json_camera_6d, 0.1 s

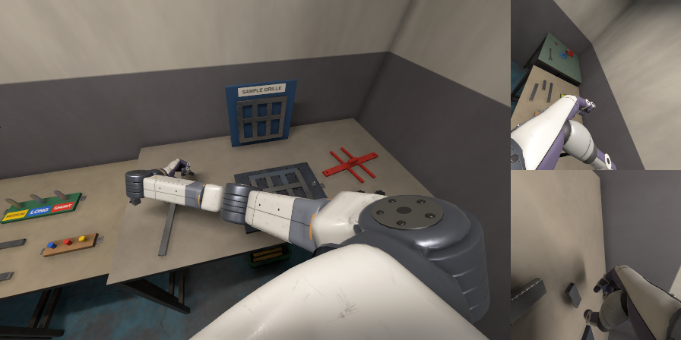R -254 33 765, 67 29 68, -34 -70 63, 22, tips 15 21 125, 15 73 125, 6 44 74, -10 40 66, -21 39 59. L -459 -49 289, -10 -66 74, 97 -22 -7, 96, tips 15 12 123, 21 -106 124, 4 -106 125, -13 -107 122, -28 -104 102. Base. Head -37 48. Camera 644, 0 -67 -74
{"right": {"position": [-0.254, 0.033, 0.765], "rotation": [-0.656, 0.655, 0.374, -0.339, -0.699, 0.630], "gripper": 0.022, "thumb": [0.015, 0.021, 0.125], "index": [0.015, 0.073, 0.125], "middle": [0.006, 0.044, 0.074], "ring": [-0.010, 0.040, 0.066], "little": [-0.021, 0.039, 0.059]}, "left": {"position": [-0.459, -0.049, 0.289], "rotation": [-0.209, -0.713, -0.670, 0.973, -0.223, -0.065], "gripper": 0.096, "thumb": [0.015, 0.012, 0.123], "index": [0.021, -0.106, 0.124], "middle": [0.004, -0.106, 0.125], "ring": [-0.013, -0.107, 0.122], "little": [-0.028, -0.104, 0.102]}, "base": [0.000, 0.000, 0.000], "head": [-0.641, 0.836]}

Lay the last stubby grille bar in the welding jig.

{"right": {"position": [-0.255, 0.041, 0.776], "rotation": [-0.658, 0.655, 0.371, -0.339, -0.698, 0.630], "gripper": 0.021, "thumb": [0.015, 0.021, 0.125], "index": [0.015, 0.073, 0.125], "middle": [0.006, 0.044, 0.073], "ring": [-0.010, 0.040, 0.066], "little": [-0.021, 0.040, 0.059]}, "left": {"position": [-0.458, -0.050, 0.289], "rotation": [-0.208, -0.713, -0.670, 0.973, -0.222, -0.066], "gripper": 0.096, "thumb": [0.015, 0.012, 0.123], "index": [0.021, -0.106, 0.124], "middle": [0.004, -0.106, 0.125], "ring": [-0.013, -0.107, 0.122], "little": [-0.028, -0.104, 0.102]}, "base": [0.000, 0.000, 0.000], "head": [-0.639, 0.836]}
